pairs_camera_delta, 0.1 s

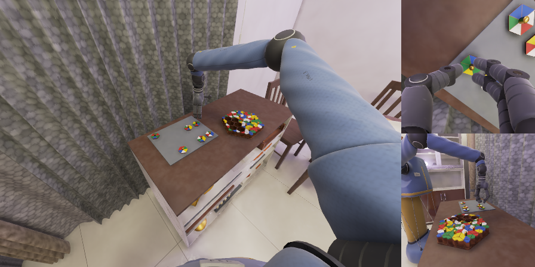R -14 -134 993, 0 74 67, -15 66 -74, 16, tips 0 -20 177, 15 19 179, -15 18 178. Base. Head -10 42. Camera 662, 0 -74 -67

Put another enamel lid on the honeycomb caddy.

position x=-25 y=+17 z=+7 rotation rx=+0.4 ry=-0.3 rz=+0.4 grip=+1 thumb thumb_x=+0 thumb_y=+0 thumb_z=+0 index index_x=+0 index_y=+0 index_z=+0 middle middle_x=+0 middle_y=-1 middle_z=-1 | base forward=+0 left=+0 turn_left=+0.0
